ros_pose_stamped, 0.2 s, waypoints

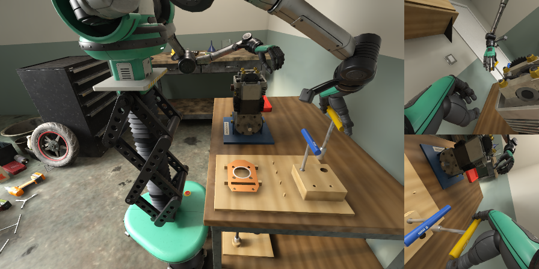R 637 -227 990, 51 5 -86, -13 99 -2, 96, tips 35 -11 121, 24 110 123, 2 115 126, -15 130 111, -33 115 94. L 534 166 1041, 32 -49 -81, -42 69 -59, 16, tips 15 -31 124, 21 -62 125, 4 -62 125, -12 -63 122, -28 -65 109. Base. Camera 313 -736 1242, -11 85 -51, 99 9 -6
right_pose: {position: {x: 0.6365, y: -0.2269, z: 0.9901}, orientation: {x: -0.065, y: 0.962, z: 0.009, w: 0.265}}
right_gripper: {position: 0.0960}
right_thumb: {thumb_x: 0.0346, thumb_y: -0.0113, thumb_z: 0.1211}
right_index: {index_x: 0.0237, index_y: 0.1098, index_z: 0.1226}
right_middle: {middle_x: 0.0018, middle_y: 0.1154, middle_z: 0.1256}
right_ring: {ring_x: -0.0152, ring_y: 0.1299, ring_z: 0.1107}
right_little: {little_x: -0.0331, little_y: 0.1154, little_z: 0.0941}
left_pose: {position: {x: 0.5343, y: 0.1659, z: 1.0406}, orientation: {x: -0.258, y: 0.916, z: -0.294, w: 0.092}}
left_gripper: {position: 0.0158}
left_thumb: {thumb_x: 0.0149, thumb_y: -0.0312, thumb_z: 0.1244}
left_index: {index_x: 0.0210, index_y: -0.0619, index_z: 0.1253}
left_middle: {middle_x: 0.0039, middle_y: -0.0623, middle_z: 0.1248}
left_ring: {ring_x: -0.0125, ring_y: -0.0625, ring_z: 0.1217}
left_little: {little_x: -0.0278, little_y: -0.0647, little_z: 0.1092}
base: {forward: 0.0000, left: 0.0000, turn_left: 0.000}

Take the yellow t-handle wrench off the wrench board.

right_pose: {position: {x: 0.6409, y: -0.2472, z: 0.9764}, orientation: {x: -0.088, y: 0.960, z: 0.015, w: 0.264}}
right_gripper: {position: 0.0944}
right_thumb: {thumb_x: 0.0329, thumb_y: -0.0021, thumb_z: 0.1236}
right_index: {index_x: 0.0218, index_y: 0.1070, index_z: 0.1237}
right_middle: {middle_x: 0.0046, middle_y: 0.1064, middle_z: 0.1277}
right_ring: {ring_x: -0.0151, ring_y: 0.1299, ring_z: 0.1113}
right_little: {little_x: -0.0339, little_y: 0.1157, little_z: 0.0938}
left_pose: {position: {x: 0.5340, y: 0.1663, z: 1.0410}, orientation: {x: -0.257, y: 0.916, z: -0.295, w: 0.092}}
left_gripper: {position: 0.0162}
left_thumb: {thumb_x: 0.0150, thumb_y: -0.0310, thumb_z: 0.1240}
left_index: {index_x: 0.0210, index_y: -0.0621, index_z: 0.1254}
left_middle: {middle_x: 0.0039, middle_y: -0.0625, middle_z: 0.1249}
left_ring: {ring_x: -0.0125, ring_y: -0.0624, ring_z: 0.1218}
left_little: {little_x: -0.0277, little_y: -0.0645, little_z: 0.1092}
base: {forward: 0.0001, left: 0.0001, turn_left: 0.000}
